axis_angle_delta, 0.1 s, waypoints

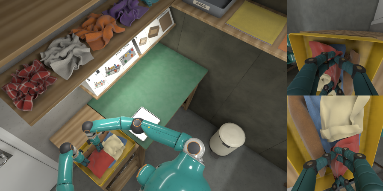R 526 34 80, -25 13 -96, -96 7 26, 0, tips 0 -6 144, 12 6 145, -12 9 146. L 525 148 82, -25 -9 -96, 97 -1 -25, 0, tips 0 6 145, 12 -7 147, -12 -5 147. Base. Camera 67 161 1422, 31 -41 -86, -79 -62 1

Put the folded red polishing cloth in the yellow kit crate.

right position: 0.4 0.1 -0.8; rotation: 0.78 0.61 0.14 0.1; thumb: 0.0 0.5 -0.2; index: 0.0 -0.3 -0.2; middle: 0.0 -0.5 -0.2
left position: 0.4 0.1 -0.6; rotation: -0.45 -0.89 0.06 0.4; thumb: 0.0 -1.8 -1.0; index: 0.0 1.5 -0.7; middle: 0.0 1.6 -0.8
base: 0.0 0.0 0.0
